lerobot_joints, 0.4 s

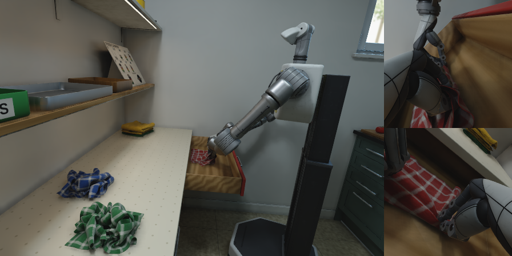R joints 11 48 -53 95 3 -29 52, 554 -281 710, 12 5 -99, 93 33 13, 0, tips 18 44 134, 26 55 136, 3 51 135, -11 49 131. L joints 37 19 -85 80 10 -15 29, 503 -138 710, 17 -26 -95, -25 92 -30, 0, tips 16 -37 135, 23 -49 125, 5 -48 121, -11 -59 131. Torso joints 799. Base. Camera 135 1275 1313, 35 -90 -26, -92 -37 7
{"right_j1.pos": 11.2, "right_j2.pos": 47.8, "right_j3.pos": -52.8, "right_j4.pos": 95.2, "right_j5.pos": 3.2, "right_j6.pos": -29.0, "right_j7.pos": 51.6, "right_grip.pos": 0, "right_thumb_x.pos": 17.5, "right_thumb_y.pos": 44.2, "right_thumb_z.pos": 133.6, "right_index_x.pos": 25.6, "right_index_y.pos": 55.3, "right_index_z.pos": 136.1, "right_middle_x.pos": 2.6, "right_middle_y.pos": 51.0, "right_middle_z.pos": 134.5, "right_ring_x.pos": -11.4, "right_ring_y.pos": 49.4, "right_ring_z.pos": 130.6, "left_j1.pos": 37.3, "left_j2.pos": 18.6, "left_j3.pos": -85.4, "left_j4.pos": 80.1, "left_j5.pos": 10.0, "left_j6.pos": -14.7, "left_j7.pos": 28.7, "left_grip.pos": 0, "left_thumb_x.pos": 16.3, "left_thumb_y.pos": -37.4, "left_thumb_z.pos": 134.9, "left_index_x.pos": 22.6, "left_index_y.pos": -49.4, "left_index_z.pos": 125.1, "left_middle_x.pos": 5.4, "left_middle_y.pos": -47.5, "left_middle_z.pos": 120.6, "left_ring_x.pos": -11.2, "left_ring_y.pos": -59.5, "left_ring_z.pos": 131.2, "t1.pos": 799.2, "forward.pos": 0.0, "left.pos": 0.0, "turn_left.pos": 0.0}

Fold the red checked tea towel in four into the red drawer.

{"right_j1.pos": 10.5, "right_j2.pos": 49.7, "right_j3.pos": -53.9, "right_j4.pos": 97.1, "right_j5.pos": 4.6, "right_j6.pos": -30.8, "right_j7.pos": 51.3, "right_grip.pos": 0, "right_thumb_x.pos": 21.5, "right_thumb_y.pos": 79.0, "right_thumb_z.pos": 114.6, "right_index_x.pos": 18.8, "right_index_y.pos": 31.1, "right_index_z.pos": 124.6, "right_middle_x.pos": 5.8, "right_middle_y.pos": 41.4, "right_middle_z.pos": 128.5, "right_ring_x.pos": -11.3, "right_ring_y.pos": 52.3, "right_ring_z.pos": 131.4, "left_j1.pos": 35.9, "left_j2.pos": 18.2, "left_j3.pos": -85.3, "left_j4.pos": 80.8, "left_j5.pos": 10.0, "left_j6.pos": -14.8, "left_j7.pos": 29.0, "left_grip.pos": 0, "left_thumb_x.pos": 19.8, "left_thumb_y.pos": -54.9, "left_thumb_z.pos": 129.8, "left_index_x.pos": 21.1, "left_index_y.pos": -38.4, "left_index_z.pos": 118.0, "left_middle_x.pos": 5.4, "left_middle_y.pos": -37.0, "left_middle_z.pos": 110.8, "left_ring_x.pos": -10.9, "left_ring_y.pos": -59.4, "left_ring_z.pos": 131.5, "t1.pos": 799.1, "forward.pos": 0.0, "left.pos": 0.0, "turn_left.pos": 0.0}
